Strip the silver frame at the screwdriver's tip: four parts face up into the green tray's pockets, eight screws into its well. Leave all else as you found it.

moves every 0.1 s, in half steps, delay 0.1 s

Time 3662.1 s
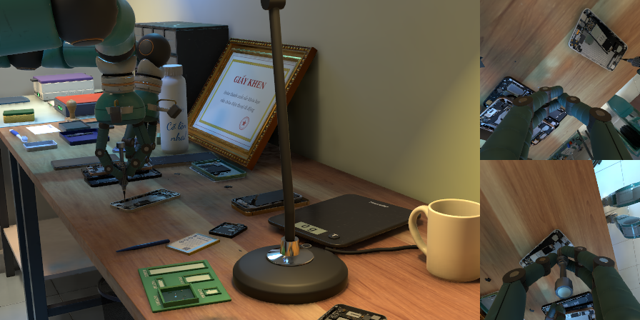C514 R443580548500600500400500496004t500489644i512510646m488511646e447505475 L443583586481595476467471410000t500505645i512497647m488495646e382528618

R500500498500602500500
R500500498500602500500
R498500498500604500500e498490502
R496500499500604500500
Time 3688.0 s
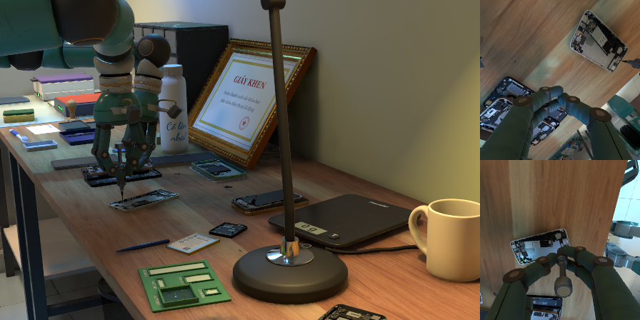C514 R442580548500600500409500459004t500489645i512510646m488511646e447505475 L443584586481595476467471410000t500505645i512497647m488495646e382528618

R502500498500602500500
R500500498500602500500
R499502496500604500500
R499500496500602500500e499492496
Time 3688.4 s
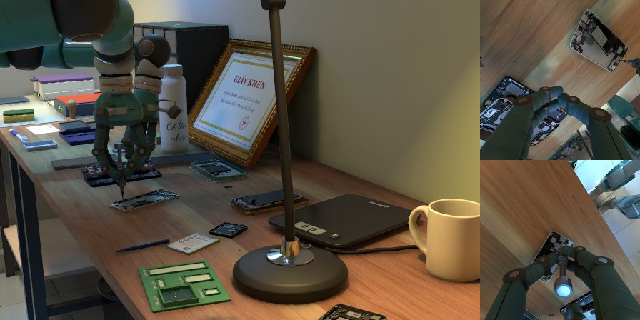C514 R442580547499600499403500524004t500489645i512510646m488511646e447504475 L443584586481595476467471410000t500505645i512497647m488495646e382528618

R499500496500602500500
R498500498500604498500
R498498500500604498500e498490502
R498498500502602500500
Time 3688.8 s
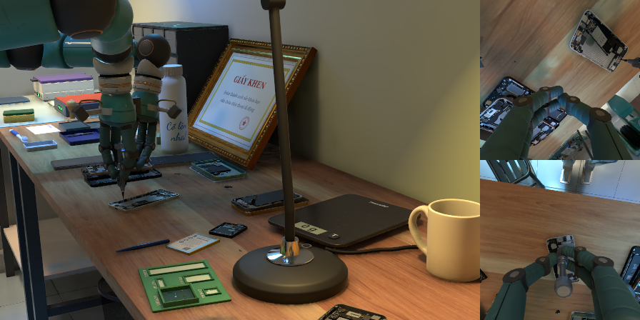C514 R441580547500600499454501589004t500489645i512510646m488511646e446502475 L443584586481595476467471410000t500505645i512497647m488495646e382528618

R498500498502602500500
R496500499500596500500e498492502
R498500500500560500500
R498500502500522500500
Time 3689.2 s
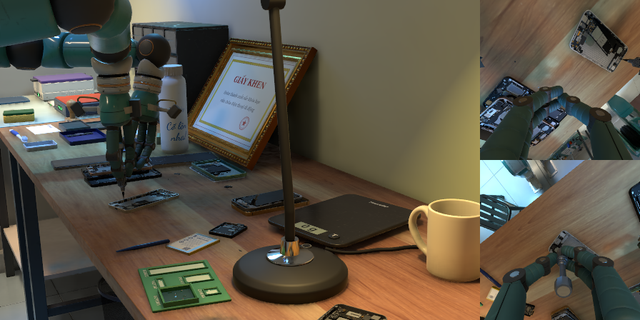C514 R441580547500600500515500599004t500489645i512510646m488511646e446500475 L443583586481595476467471410000t500505645i512497647m488495646e382528618

hold
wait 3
R502498500
hold
hold
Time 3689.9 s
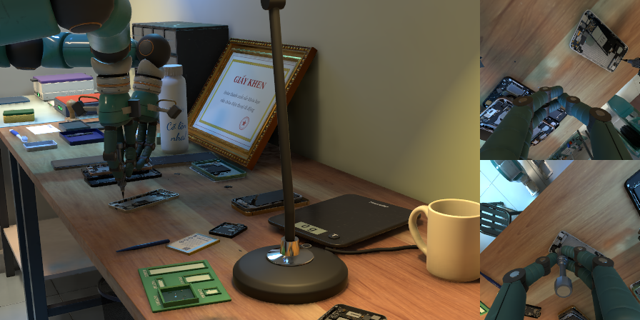C514 R441580547500600499517501599004t500489645i512510646m488511646e446500475 L443584586481595476467471410000t500505645i512497647m488495646e382528618

hold
R498498500500544500500
R498498502502588500500
R496500503502604500500i500484492e498490502
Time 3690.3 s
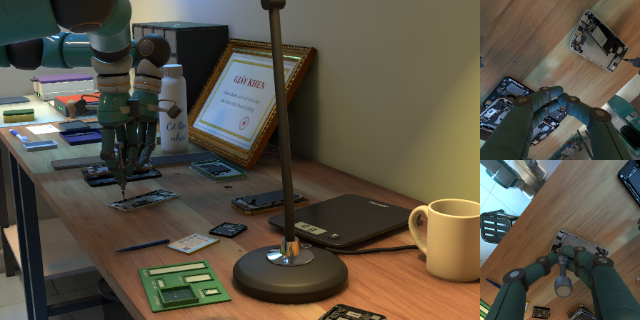C514 R441580547500600500546500589004t500489645i512510646m488511646e446500475 L443584586481595476467471410000t500505645i512497647m488495646e382528618

R498500502500606500500
R498500502500606500500
R499498504502606500500e497488507
R498500502502608500500
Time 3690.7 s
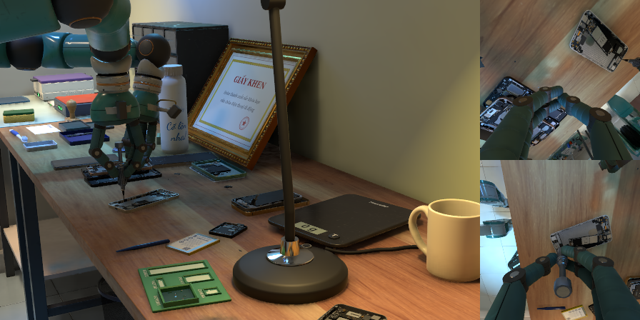C514 R440580547500600500595500531004t500489645i512510646m488511646e446498477 L443584586481595476467471410000t500505645i512497647m488495646e382528618

R500500502500608500500
R500502502500606500500
R503500504500606500500e497490509
R503498504500606500500
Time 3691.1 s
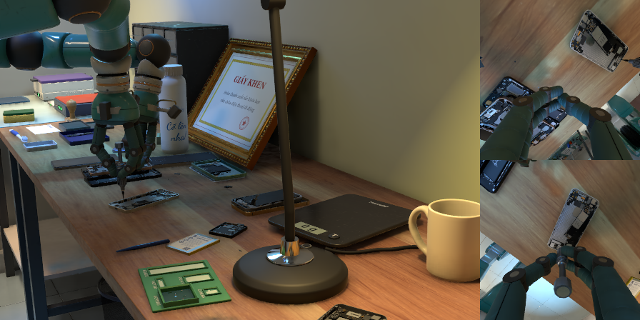C514 R440580548500600499589500454004t500489645i512510646m488511646e445497478 L443584585481595476467471410000t500505645i512497647m488495646e382528618

R503500504502600500500
R498504500502564500500
R498508498
R498510500
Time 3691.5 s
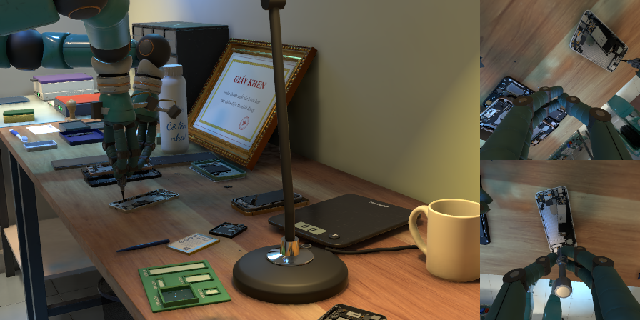C514 R440580548500600500558500418004t500489645i512510646m488511646e445496478 L443584586481595476467471410000t500505645i512497647m488495646e382528618

R498510500
R500506500
R500504500
R500504500
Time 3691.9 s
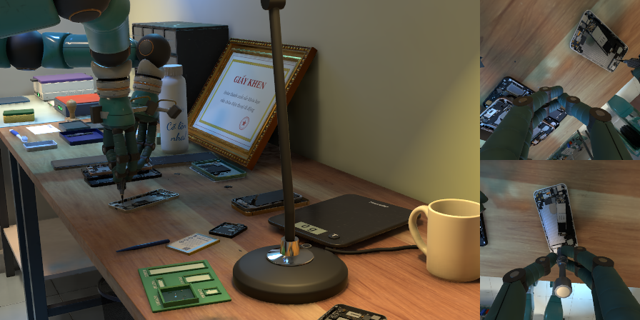C514 R440582548500600500558500418004t500489645i512510646m488511646e445497478 L443584586481595476467471410000t500505645i512497647m488495646e382528618

R500504500e499496504
hold
hold
hold
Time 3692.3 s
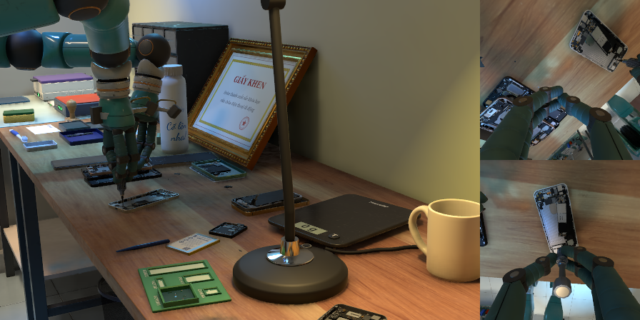C514 R440582548500600500558500419004t500489645i512510646m488511646e445496479 L443584586481595476467471410000t500505645i512497647m488495646e382528618

R500498500t500521489i500485493m500483492
R500494500
hold
hold
